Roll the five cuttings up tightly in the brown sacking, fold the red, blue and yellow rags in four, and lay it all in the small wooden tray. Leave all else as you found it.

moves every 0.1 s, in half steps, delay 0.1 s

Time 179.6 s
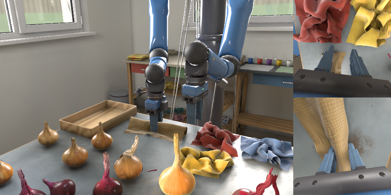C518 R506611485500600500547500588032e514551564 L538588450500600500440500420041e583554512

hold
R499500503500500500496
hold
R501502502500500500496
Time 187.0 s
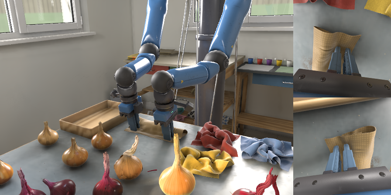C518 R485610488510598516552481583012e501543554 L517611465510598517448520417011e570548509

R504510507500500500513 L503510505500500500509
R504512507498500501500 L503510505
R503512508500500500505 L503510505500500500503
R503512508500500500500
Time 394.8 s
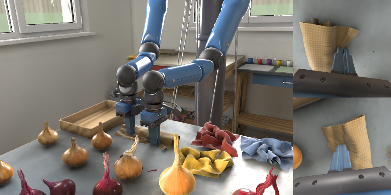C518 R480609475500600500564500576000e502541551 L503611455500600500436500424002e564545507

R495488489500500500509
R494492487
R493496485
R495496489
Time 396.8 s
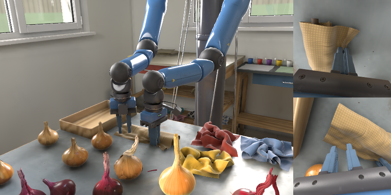C518 R475606472500600500600500505027e499538547 L503611455500600500436500424002e564545507

R496500500500536500500
R496500500500536500500
R498500501500538500500
R498500501500538500500
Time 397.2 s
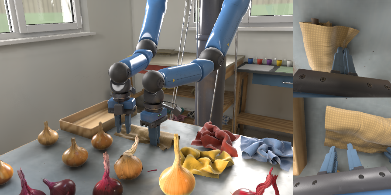C518 R474606472500600500597500476027e499538548 L503611455500600500436500424002e564545507

R498502501500538500503
R497502499500538500500
R499502498502534499500
R499502498500520500500
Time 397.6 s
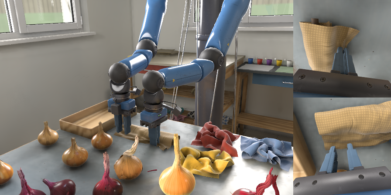C518 R474606472500600500586500449027e499538548 L503611455500600500436500424002e564545507

R500506500500506500500
R501512502
R500516500
R500516500
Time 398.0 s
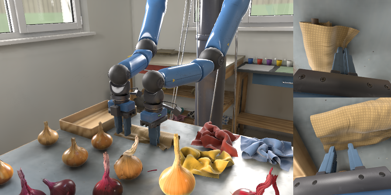C518 R474608472500600500583500444030e498537547 L503611455500600500436500424002e564545507

R500512500
R499510498
R500508500
R500506500
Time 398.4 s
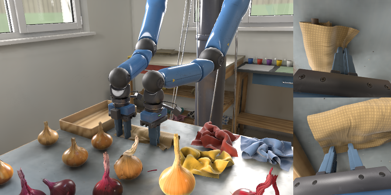C518 R474611472500600500583500444030e498536546 L503611455500600500436500424002e564545507

R500508500500500500494
hold
L499502498
hold
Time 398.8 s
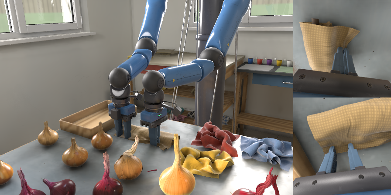C518 R474611472500600500583500444025e498536546 L503611455500600500436499424002e564545507

R501508502500500500494
hold
R502508499499500498497
hold
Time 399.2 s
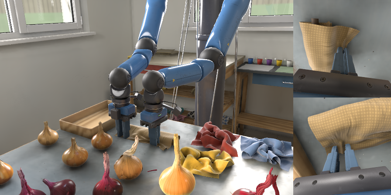C518 R474611472499600501583501444015e498536546 L503611455500600500436500424002e564544507

R501506502499500498494
hold
R501506502500500500497
hold
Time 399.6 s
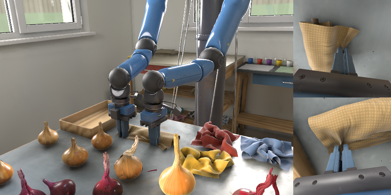C518 R474611472500600500583500444004e498536546 L503611455500600500436500424002e564544507

R501504502500500500497
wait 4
R499504503500500500504
hold
hold
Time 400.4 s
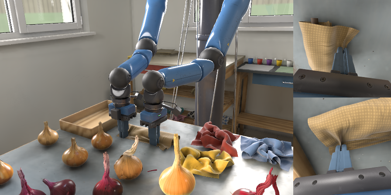C518 R474611472500600500583500444002e498536546 L503611455499600500436500424002e564544507

hold
R503494501 L502492499
R506482501 L503480501
R507474500 L504474502
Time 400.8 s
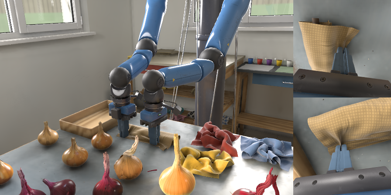C518 R475610472500600500583500444002e498537547 L503610455500600500436500424002e564545507

R510472501 L506472506
R508472502 L504470507
R509472503 L505470508
R510470508498500501500 L507470510498500501500
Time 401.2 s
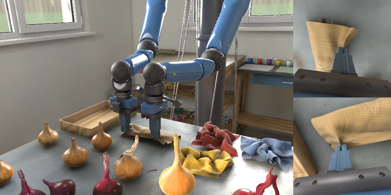C518 R476604472500600500583500444002e500538548 L504604456499600500436499424002e566546508

R512468511497500502500 L509468513497500502500
R515466516495500503500 L514466517497500502500
R517466520495500503500 L519466521495500503500
R520470523495500503500 L517470522496500505500
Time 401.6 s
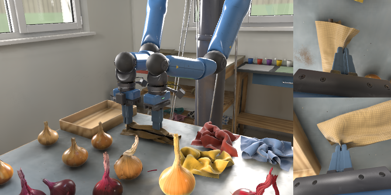C518 R479597475498600497583500444002e502542553 L507597459498600497436496424002e569548511

R520474523496500505500 L518476524496500505500
R518482524496500505500 L518482524495500503500
R519486526495500503500 L519486526495498503500
R520488527495500503500 L520488527495498503500
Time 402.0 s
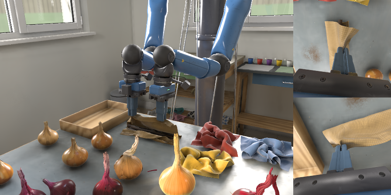C518 R483591480494600493583501444002e506547560 L511591465494600493436491424002e574552516

R522490526493500504500 L523490528493498504500
R523494528493500504500 L523494528494498506500
R522496531496500505500 L524496530496500505500
R524500530496500505500 L522500531495498503500
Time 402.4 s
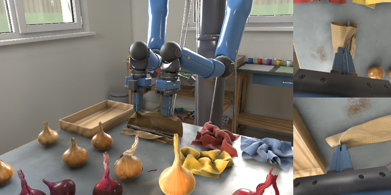C518 R488590487491599488583501444002e509552568 L516590471491599489438485423002e581556523

R525506531495500503500 L523506533495496503500
R524512534495500503500 L525512531495498503500
R526516533495500503500 L525516531496498505500
R525520531497500502500 L523518533496496505500
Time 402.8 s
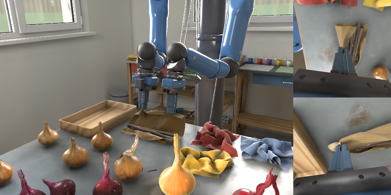C518 R494591494488598484583501444002e513556577 L521591478488598485439481423002e589559530

R523520528497500502500 L522520531495498503500
R522522526497500502500 L522522526
R518524524 L520524523498500501500
R517526522 L517526522
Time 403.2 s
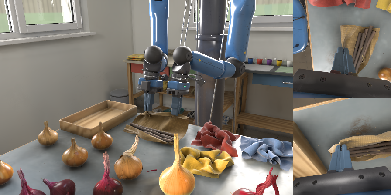C518 R498596500486597482583501444002e515558587 L526596485486597482441477423002e598560536

R516528521498500501500 L516530521
R515532519 L515532519498500501500
R514532517 L514532517
R508520512 L508520512
